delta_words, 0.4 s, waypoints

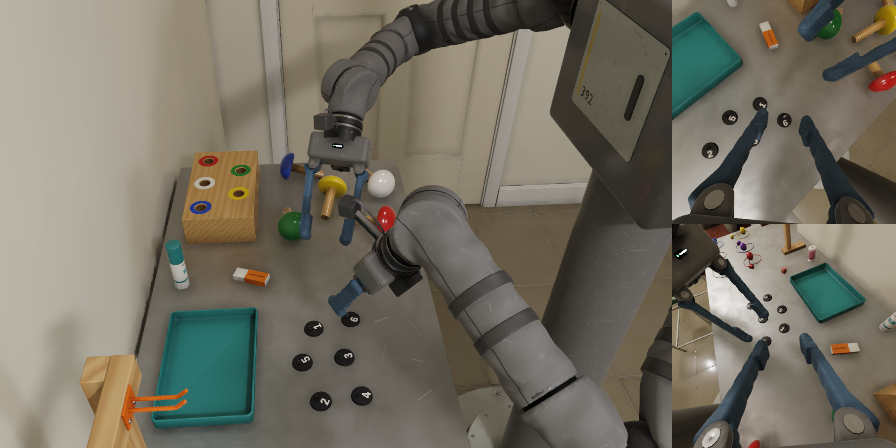R -17 641 732, -16 64 -75, -98 1 22, 50. L 28 681 634, -34 87 37, 73 0 68, 50. Camera 758, 0 65 76, 100 0 0

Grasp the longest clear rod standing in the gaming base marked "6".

R right 0 L left 9 down 38 away 13 close 34
